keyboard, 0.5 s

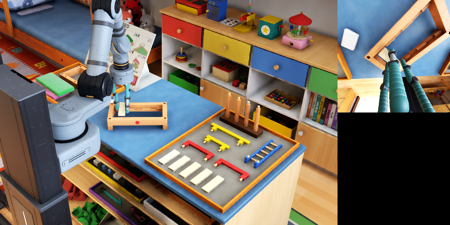R -192 1028 1593, 0 100 0, 100 0 2, 43. Base. Camera 1106, 0 55 83, 100 -1 0

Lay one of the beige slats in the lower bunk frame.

> a1 f8 w1 x10
